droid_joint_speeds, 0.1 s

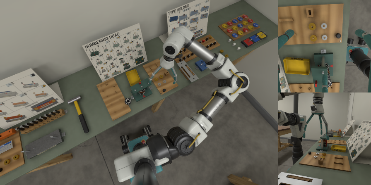R joints 125 68 -95 106 -75 107 64, 455 -312 153, 0 0 -100, -91 42 0, 171, tips 0 -92 200, 80 46 200, -79 46 200. Torso joints 251. Camera 141 -30 869, 34 -12 -93, -35 -94 0

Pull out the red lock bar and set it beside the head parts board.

[-0.04, -0.13, 0.03, 0.03, 0.04, -0.05, -0.05, 0.13, 0.000, 0.036, -0.004, -0.028, -0.014, -0.003, 0.027, -0.014, -0.003, 0.000]
